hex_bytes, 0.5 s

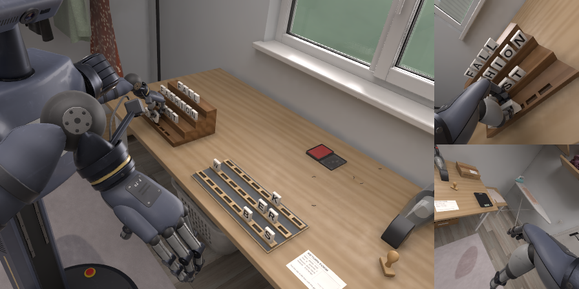R -52 421 328, 0 100 0, 93 0 -36, 96, tips 15 -12 123, 21 106 124, 4 106 125, -13 107 122, -28 104 102. L -217 802 1348, -9 98 17, -80 3 -60, 7, tips 15 -35 124, 24 -57 125, 6 -58 125, -10 -43 56, -22 -42 51. Base. Camera 1646, 4 58 82, 100 -8 0

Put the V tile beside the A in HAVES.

80080080080080080000080080080080080080080080080080080080080080080081A7C38A88448287F2FFF80F7FA7FA7FC8117FD800800800800800800800800800800800800
